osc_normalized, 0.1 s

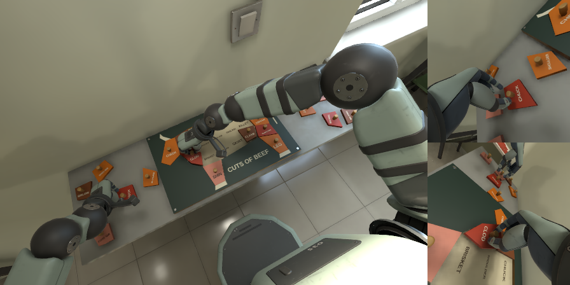R 499 102 44, 0 0 -100, 32 95 0, 4, tips 13 27 104, 13 50 105, 6 37 60, -9 34 53. L 471 364 50, 0 0 -100, -99 -17 0, 14, tips 12 -21 105, 12 -58 106, 6 -37 63, -8 -34 55. Base. Camera 231 108 649, 40 -13 -91, -44 -90 -6

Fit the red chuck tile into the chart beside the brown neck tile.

[0.006, -0.005, -0.003, 0.005, 0.022, -0.027, 0.99, 0.000, 0.000, 0.000, 0.000, 0.000, 0.000, 0.000, 0.000, 0.000, 0.000, 0.000, 0.000, 0.003, 0.000, -0.019, 0.000, 0.000, 0.000, 0.65, 0.000, 0.000, 0.000, 0.000, 0.000, 0.000, 0.000, 0.000, 0.000, 0.000, 0.000, 0.000, 0.000, 0.000, 0.000]
